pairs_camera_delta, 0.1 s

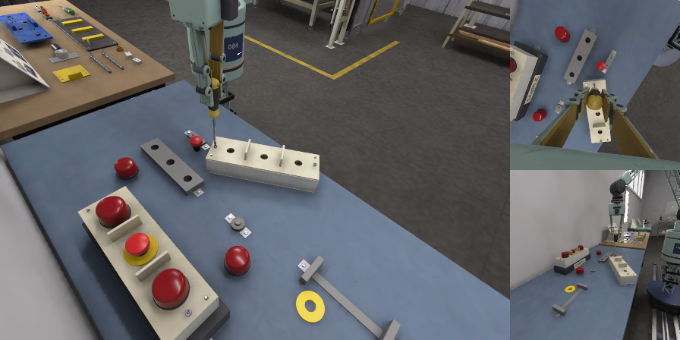R -106 -190 611, -8 67 74, 42 -65 63, 31. Base. Camera 569, 8 -67 -74

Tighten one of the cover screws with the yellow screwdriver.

position x=-1 y=+1 z=-1 rotation rx=+1.5 ry=-13.5 rz=-14.7 grip=-10 | base forward=+0 left=+0 turn_left=+0.0
